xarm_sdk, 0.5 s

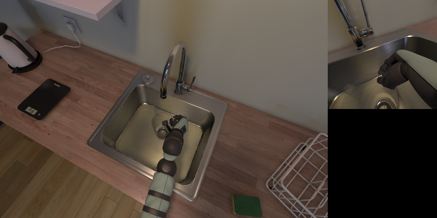R 591 135 872, 37 60 -70, 81 -58 -7, 6, tips 15 37 124, 21 57 126, 5 58 124, -11 54 121, -29 54 109. Base. Head 26 61. Camera 259 29 1612, 43 21 -88, 44 -90 0
arm.set_servo_cartesian([590.6, 135.3, 872.0, -174.2, -45.0, 50.0])
arm.set_gripper_position(52)
arm.move_thumb(15.0, 36.7, 124.1)
arm.move_index(21.3, 57.5, 125.5)
arm.move_middle(5.0, 57.5, 124.5)
arm.move_ring(-11.4, 53.8, 121.5)
arm.move_little(-29.5, 53.8, 109.3)
base.move(0.0, 0.0, 0.0)
head.move(26.1, 61.3)

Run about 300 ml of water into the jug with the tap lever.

arm.set_servo_cartesian([606.0, 123.7, 938.0, -177.7, -45.8, 56.3])
arm.set_gripper_position(356)
arm.move_thumb(15.0, 19.4, 124.0)
arm.move_index(23.1, 74.3, 125.0)
arm.move_middle(5.0, 75.0, 124.7)
arm.move_ring(-13.1, 74.5, 121.5)
arm.move_little(-34.2, 75.6, 109.4)
base.move(-0.2, -0.1, 0.0)
